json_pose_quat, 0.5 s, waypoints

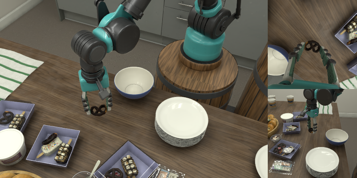R 442 480 71, 0 0 -100, 78 63 0, 56. Camera 103 937 759, 28 -62 -73, -91 -41 0
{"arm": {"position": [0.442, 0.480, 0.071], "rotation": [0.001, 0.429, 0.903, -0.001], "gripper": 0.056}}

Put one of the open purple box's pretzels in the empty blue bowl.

{"arm": {"position": [0.409, 0.374, 0.105], "rotation": [0.005, 0.428, 0.898, 0.102], "gripper": 0.054}}
